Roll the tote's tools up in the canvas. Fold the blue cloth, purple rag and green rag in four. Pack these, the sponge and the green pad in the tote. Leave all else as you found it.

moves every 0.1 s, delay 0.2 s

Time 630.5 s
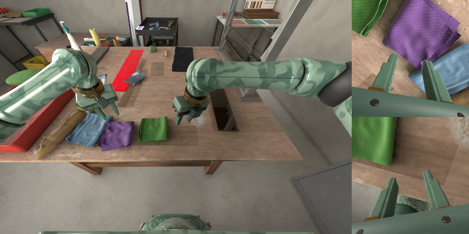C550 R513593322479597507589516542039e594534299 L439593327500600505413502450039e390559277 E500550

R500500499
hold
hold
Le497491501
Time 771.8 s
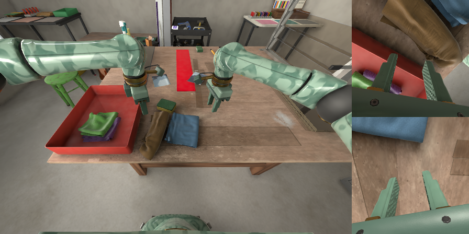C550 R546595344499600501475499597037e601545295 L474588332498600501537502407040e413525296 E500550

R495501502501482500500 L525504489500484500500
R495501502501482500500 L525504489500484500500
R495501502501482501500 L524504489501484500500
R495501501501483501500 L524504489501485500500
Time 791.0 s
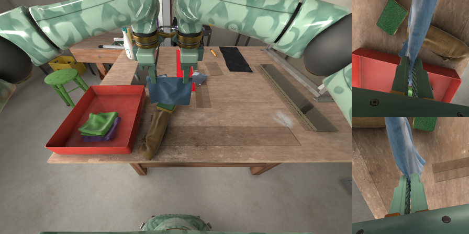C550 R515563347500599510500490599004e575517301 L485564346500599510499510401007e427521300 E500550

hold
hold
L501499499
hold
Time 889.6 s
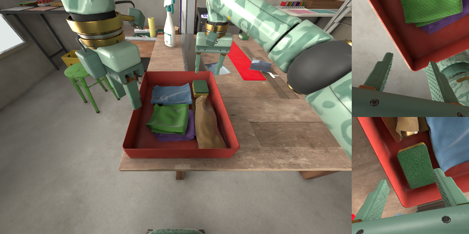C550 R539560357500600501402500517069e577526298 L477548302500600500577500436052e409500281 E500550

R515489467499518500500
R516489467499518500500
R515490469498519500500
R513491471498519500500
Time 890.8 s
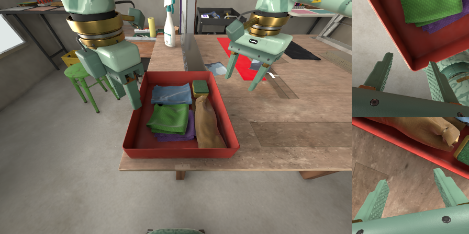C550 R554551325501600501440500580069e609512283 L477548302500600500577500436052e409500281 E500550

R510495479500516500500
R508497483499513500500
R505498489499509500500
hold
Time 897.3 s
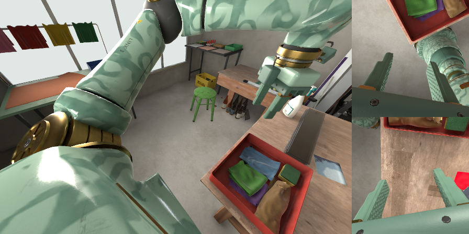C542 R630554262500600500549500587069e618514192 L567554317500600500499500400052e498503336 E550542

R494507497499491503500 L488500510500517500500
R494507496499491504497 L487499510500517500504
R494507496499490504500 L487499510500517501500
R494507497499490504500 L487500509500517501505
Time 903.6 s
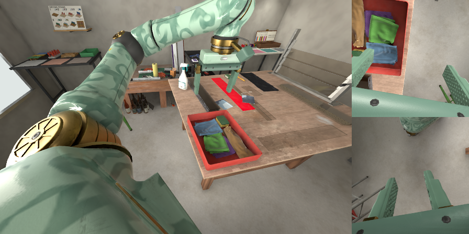C542 R617573254476595480468511594041e622529194 L537554341500600500401500489106e470522350 E550542

B480551425
B480550427
R500500500 B480549428
B481547430
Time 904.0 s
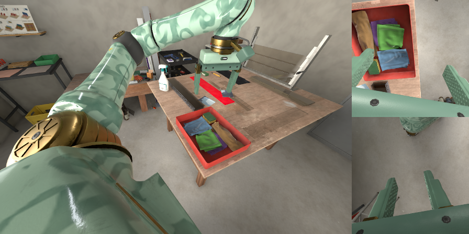C542 R617573254476595480468511594041e622529194 L537554341500600500401500489106e470522349 E550542

B481545432
L501500500 B482544433
B483543436
B483541440
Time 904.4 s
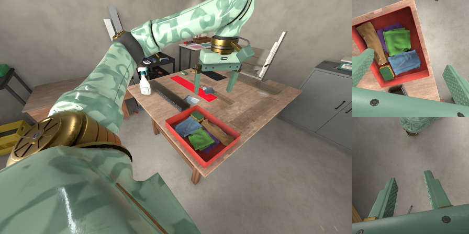C542 R617573254476595480468511594041e622529194 L537554341500600500401500489106e470522349 E550542

B483539442
B484536445
B485535448
B486532452
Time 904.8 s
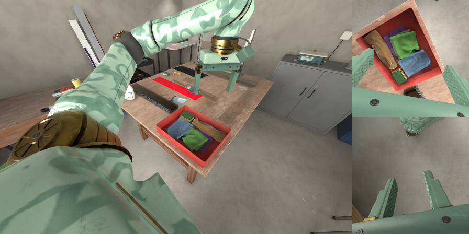C542 R617573254476595480468511594041e619529192 L537554341500600500401500489106e471522351 E550542

B487530454
B488528458
B489525462
B490522467
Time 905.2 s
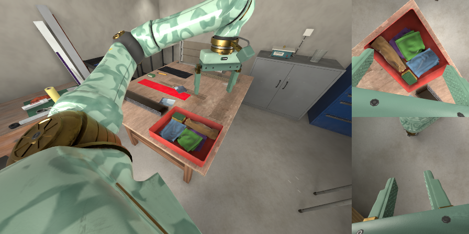C542 R617573254476595480468511594041e620529193 L537554341500600500401500489106e470522350 E550542

B491520471
B492517474
B494514478
B495511483
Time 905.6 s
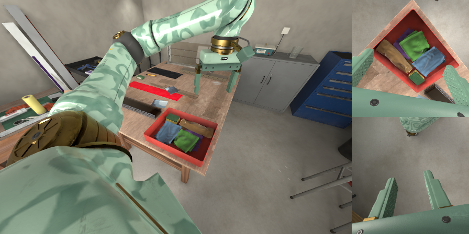C542 R617573254476595480468511594041e622529194 L537554341500600500401500489106e470522349 E550542

B496509487
B497506491
hold
hold
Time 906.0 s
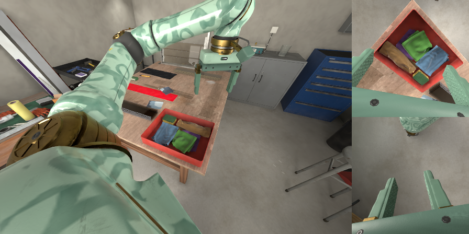C542 R617573254476595480468511594041e621529194 L537554341500600500401500489106e470522349 E550542

hold
hold
B499501500
B498503499
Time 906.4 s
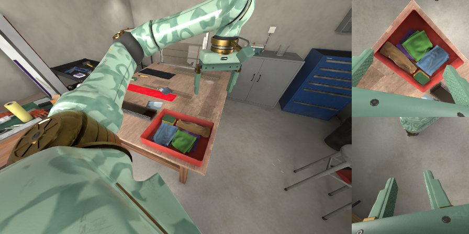C542 R617573254476595480468511594041e621529194 L537554341500600500401500489106e470522349 E550542

B497506498
B496508498
B494510498
B493512497
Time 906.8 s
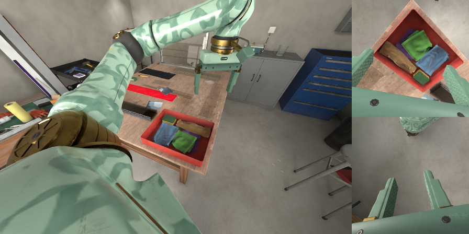C542 R617573254476595480468511594041e621529194 L537554341500600500401500489106e470522350 E550542

B492514496
B491516496
B490518496
B489520495
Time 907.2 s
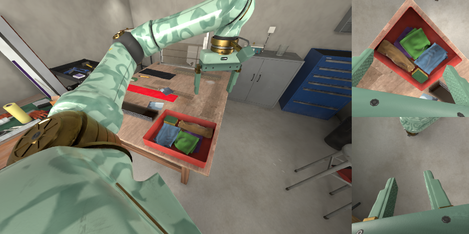C542 R617573254476595480468511594041e620529194 L537554341500600500401500489106e469522350 E550542

B487522494
B486524493
B485526493
B484528493
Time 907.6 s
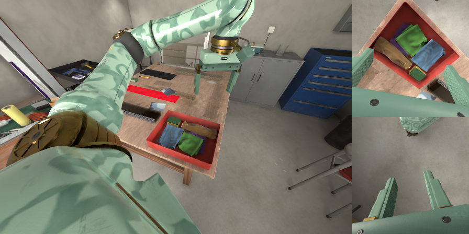C542 R617573254476595480468511594041e621529194 L537554341500600500401500489106e470522349 E550542

B483530493
B483532492
B482533491
B480534491
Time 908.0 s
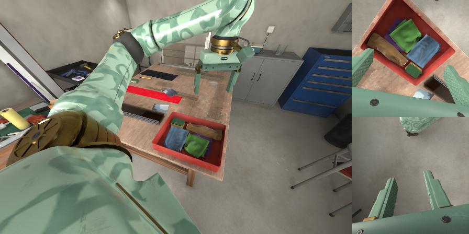C542 R617573254476595480468511594041e620529194 L537554341500600500401500489106e468522350 E550542

B479536491
B479538491
B478539490
B477540490
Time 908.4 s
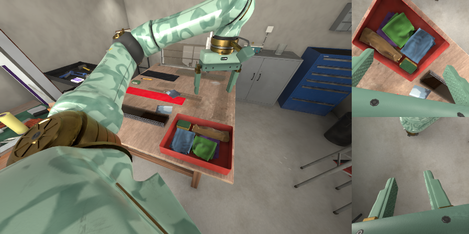C542 R617573254476595480468511594041e621529194 L537554341500600500401500489106e470522350 E550542

B477542489
B476543489
B475544489
B475545489
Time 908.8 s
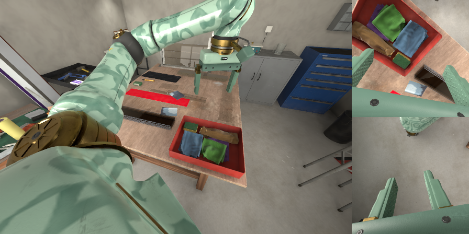C542 R617573254476595480468511594041e621529194 L537554341500600500401500489106e470522350 E550542

B475546488
B474546488
B473547488
B473548488
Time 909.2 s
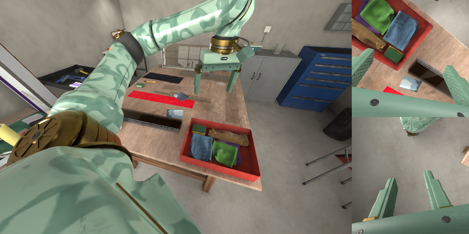C542 R617573254476595480468511594041e619529194 L537554341500600500401500489106e468522350 E550542

B473549487
B473549487
B472549487
B472549488
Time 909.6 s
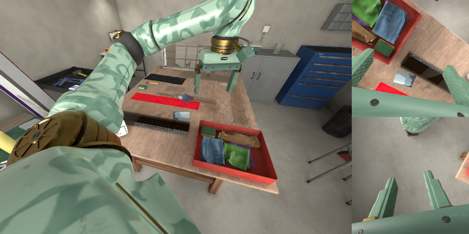C542 R617573254476595480468511594041e619529194 L537554341500600500401500489106e468522351 E550542

B472550488
B472550487
B472549487
B472550487
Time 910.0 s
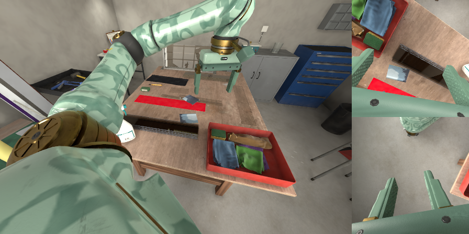C542 R617573254476595480468511594041e621529194 L537554341500600500401500489106e470522350 E550542

B473549488
B473549488
B473549488
B473548487
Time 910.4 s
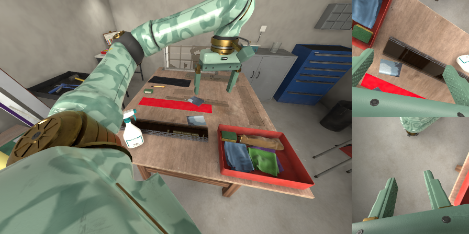C542 R617573254476595480468511594041e622529194 L537554341500600500401500489106e470522350 E550542

B473547488
B474546488
B474546488
B475545488
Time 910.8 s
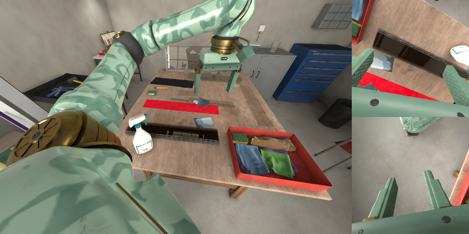C542 R617573254476595480468512594041e622529194 L537554341500600500401500489106e470522349 E550542

B475544489
B476543489
B477542490
B477540490
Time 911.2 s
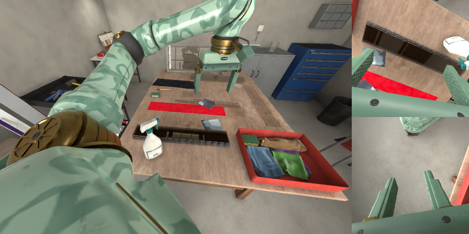C542 R617573254476595480468512594041e622529194 L537554341500600500401500489106e470522349 E550542

B478539490
B479538490
B480536491
B480535491
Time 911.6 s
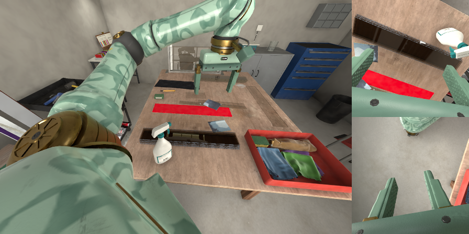C542 R617573254476595480468512594041e622529194 L537554341500600500401500489106e470522349 E550542

B481533491
B482531492
B483530493
B484528493
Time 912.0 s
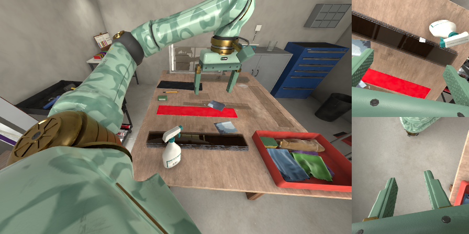C542 R617573254476595480468512594041e622529194 L537554341500600500401500489106e470522349 E550542

B485526493
B486524494
B488522494
B489520495
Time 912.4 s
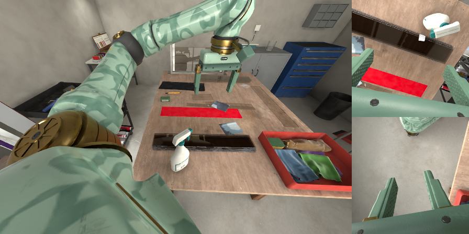C542 R617573254476595480468512594041e620529194 L537554341500600500401500489106e469522350 E550542

B489519495
B490517496
B492514496
B494512497
